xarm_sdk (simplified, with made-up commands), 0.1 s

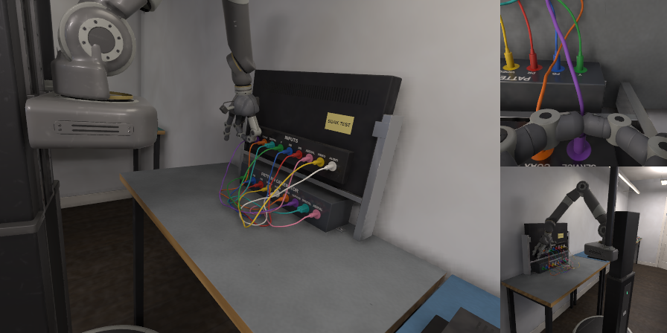R 531 281 193, 22 9 -97, -23 97 3, 0, tips 0 -11 159, 30 94 177, 0 7 162, -30 94 177. Base. Camera 93 -637 391, 43 85 -28, 90 -42 11
arm.set_servo_cartesian([531.0, 280.8, 192.8, 177.9, 13.8, -167.2])
arm.set_gripper_position(0)
arm.move_thumb(0.0, -11.1, 158.9)
arm.move_index(30.3, 94.0, 176.5)
arm.move_middle(0.0, 6.7, 161.9)
arm.move_ring(-30.3, 93.6, 176.9)
base.move(0.0, 0.0, 0.0)

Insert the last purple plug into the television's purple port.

arm.set_servo_cartesian([528.8, 280.7, 192.5, 177.9, 13.7, -167.2])
arm.move_thumb(0.0, -13.6, 155.9)
arm.move_index(30.3, 113.3, 165.7)
arm.move_middle(0.0, 7.7, 156.4)
arm.move_ring(-30.3, 113.8, 165.7)
